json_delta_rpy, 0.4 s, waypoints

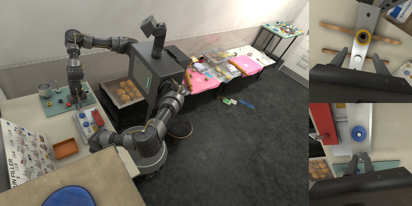R 511 -134 113, 0 0 -100, 98 18 0, 18. L 534 312 68, 0 0 -100, 97 24 0, 72. Base. Camera 684 779 1118, -48 -52 -71, -83 53 17

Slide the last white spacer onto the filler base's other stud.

{"right": {"position": {"x": -0.1, "y": -0.3, "z": -17.8}, "rotation": {"roll": 0.1, "pitch": -0.2, "yaw": 0.0}, "grip": 0.00}, "left": {"position": {"x": 0.0, "y": -0.2, "z": -0.4}}, "base": {"forward": 0.2, "left": 0.0, "turn_left": 0.0}}
